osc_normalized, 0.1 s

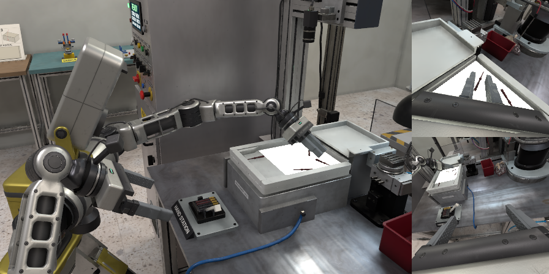R 321 -225 294, 72 41 -56, 50 -87 0, 110. L 733 254 160, 72 -41 -56, -50 -87 0, 22. Base. Camera 491 -802 701, -11 90 -43, 99 10 -2

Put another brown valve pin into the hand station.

[0.000, 0.000, 0.000, 0.000, 0.000, 0.000, -1.00, 0.001, -0.002, -0.039, 0.000, 0.000, 0.000, 0.59, 0.000, 0.000, 0.000]
